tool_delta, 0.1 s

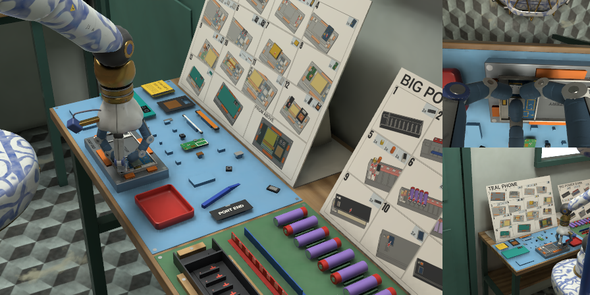R -193 681 1020, 0 100 0, -2 0 100, 12, tips 0 -14 132, 12 7 133, -12 7 133. Base. Camera 717, 0 53 85, 100 0 0

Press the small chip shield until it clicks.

R499499503500500529494t500502500i497498500m503498500
